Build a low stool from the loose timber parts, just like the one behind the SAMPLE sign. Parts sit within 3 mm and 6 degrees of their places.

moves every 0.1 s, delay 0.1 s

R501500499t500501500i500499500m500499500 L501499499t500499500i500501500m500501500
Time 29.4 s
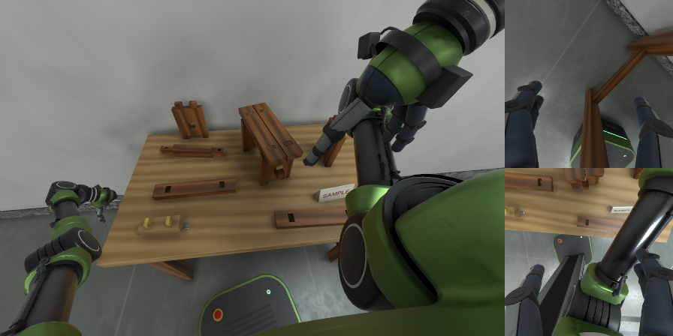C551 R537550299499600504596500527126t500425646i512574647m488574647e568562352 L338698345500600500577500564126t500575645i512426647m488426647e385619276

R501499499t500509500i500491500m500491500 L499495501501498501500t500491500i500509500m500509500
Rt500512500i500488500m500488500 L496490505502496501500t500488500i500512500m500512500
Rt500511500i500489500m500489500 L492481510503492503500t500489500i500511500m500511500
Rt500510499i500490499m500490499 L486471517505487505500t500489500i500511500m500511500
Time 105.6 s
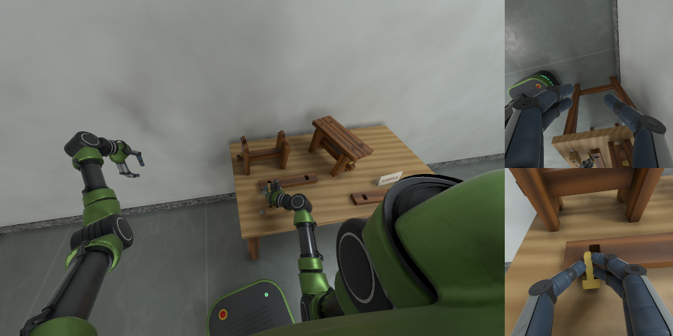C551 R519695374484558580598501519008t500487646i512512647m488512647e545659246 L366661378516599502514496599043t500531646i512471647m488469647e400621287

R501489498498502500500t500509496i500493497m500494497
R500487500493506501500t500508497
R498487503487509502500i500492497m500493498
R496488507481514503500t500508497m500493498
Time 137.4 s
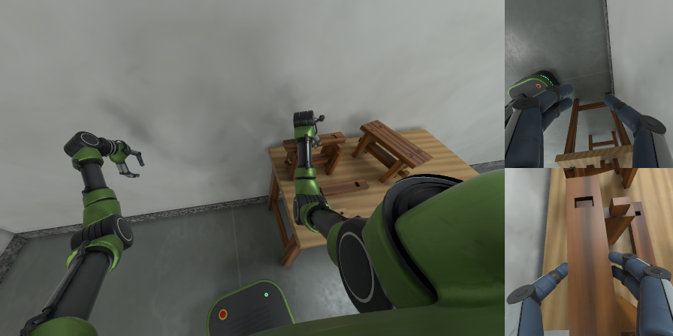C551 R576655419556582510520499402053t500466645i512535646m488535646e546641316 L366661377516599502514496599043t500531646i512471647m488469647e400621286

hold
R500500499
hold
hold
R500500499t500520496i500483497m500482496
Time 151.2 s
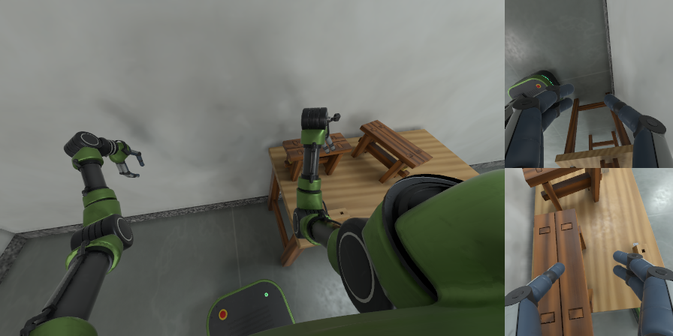C551 R578633389557582507511501401069t500456646i512543647m488543647e546648306 L366661377516599502514496599043t500531646i512471647m488469647e401621286

R521490440499509500500
R516492453499507500500
R512495466499505500500
R507497479
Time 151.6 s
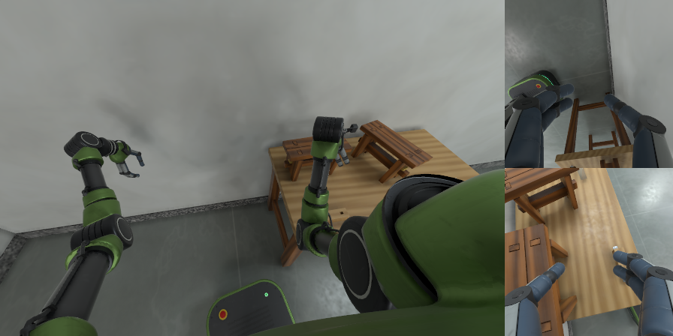C551 R584630370557582502502500400069t500456646i512543647m488543647e548652298 L366661378516599502514496599043t500531646i512471647m488469647e400621287

hold
hold
hold
hold
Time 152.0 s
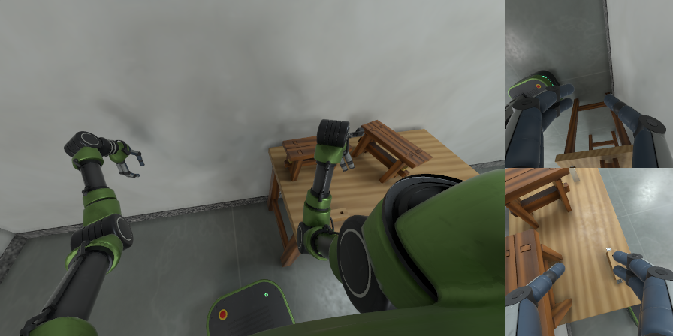C551 R586629365557582500500500400069t500456646i512543647m488543647e549653296 L366661378516599502514496599043t500531646i512471647m488469647e400621287

hold
hold
hold
hold
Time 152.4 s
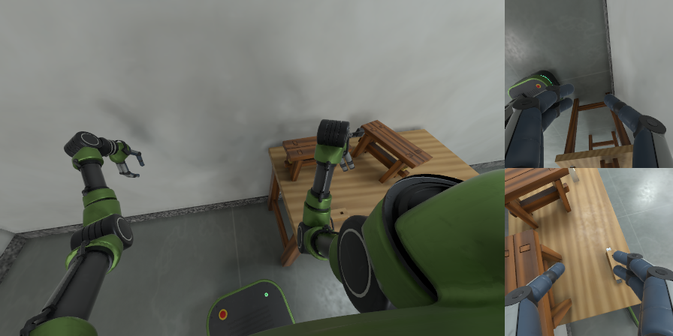C551 R586629365557582499500500400069t500456646i512543647m488543647e549653296 L366661378516599502514496599043t500531646i512471647m488469647e400621287

hold
hold
hold
hold
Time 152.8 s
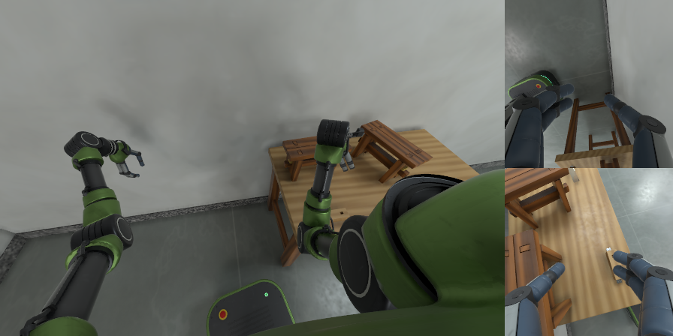C551 R586629365557582499499500400069t500456646i512543647m488543647e549653296 L366661378516599502514496599043t500531646i512471647m488469647e400621287

done
